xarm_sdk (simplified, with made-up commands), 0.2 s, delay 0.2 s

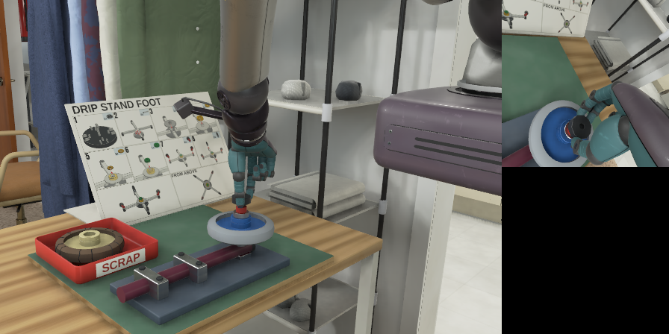R 473 57 147, 0 1 -100, 61 -79 -1, 28, tips 15 23 124, 24 68 125, 6 66 125, -10 40 63, -21 39 57. Camera -183 664 447, 70 -66 -26, -68 -73 3
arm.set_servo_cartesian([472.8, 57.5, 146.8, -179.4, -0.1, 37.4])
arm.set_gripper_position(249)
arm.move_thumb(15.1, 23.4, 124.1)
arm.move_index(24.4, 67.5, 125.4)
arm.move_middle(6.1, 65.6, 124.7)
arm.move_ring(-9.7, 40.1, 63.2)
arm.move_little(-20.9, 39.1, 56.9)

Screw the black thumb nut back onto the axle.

arm.set_servo_cartesian([474.3, 57.9, 147.9, -180.0, -0.2, -13.8])
arm.set_gripper_position(114)
arm.move_thumb(16.5, 40.1, 120.3)
arm.move_index(23.0, 59.4, 123.6)
arm.move_middle(6.2, 58.4, 122.3)
arm.move_ring(-9.7, 40.1, 59.7)
arm.move_little(-20.8, 39.9, 53.5)
